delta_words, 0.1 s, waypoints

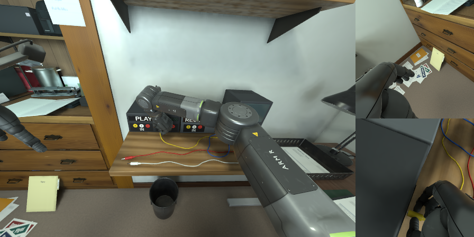R -71 373 498, -36 87 33, 93 38 1, 3, tips 17 34 106, 18 59 108, 7 45 62, -10 44 56, -22 42 51. L -343 202 197, 4 98 17, 98 0 -18, 96, tips 15 12 123, 21 -106 124, 4 -106 125, -13 -107 122, -28 -104 102. Base. Head -20 22. Camera 406, 3 51 86, 100 -6 0

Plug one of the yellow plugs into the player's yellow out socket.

R near 1 tipaway 0 open 2t501499500i500500500m500499500r500500500l501500501 L right 1 tipright 1m500500500 B500500501
